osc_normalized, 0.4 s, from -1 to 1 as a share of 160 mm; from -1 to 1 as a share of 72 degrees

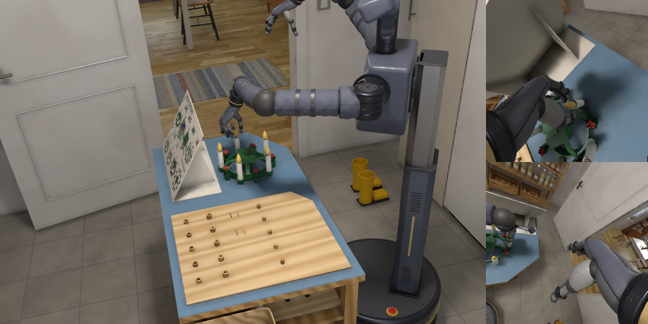R 481 -167 480, 0 0 -100, 100 0 0, 96, tips 15 -12 123, 21 106 124, 4 106 125, -13 107 122, -28 104 102. L 624 57 124, -29 -13 -95, -88 -36 31, 27, tips 15 -26 124, 24 -67 125, 6 -68 125, -10 -40 66, -22 -39 59. Base. Camera -154 1746 1161, 35 -77 -54, -93 -36 -8

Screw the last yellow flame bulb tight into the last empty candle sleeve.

[0.000, 0.000, 0.000, 0.000, 0.000, 0.000, -1.00, 0.000, 0.000, 0.000, 0.000, 0.000, 0.000, 0.000, 0.000, 0.000, 0.000, 0.000, 0.000, 0.000, 0.000, 0.000, -0.003, -0.001, 0.007, -0.061, 0.062, 0.502, 0.46, 0.000, 0.000, 0.000, 0.000, 0.000, 0.000, 0.000, 0.000, 0.000, 0.000, 0.000, 0.000, 0.000, 0.000, 0.000, 0.000, 0.000, 0.000]
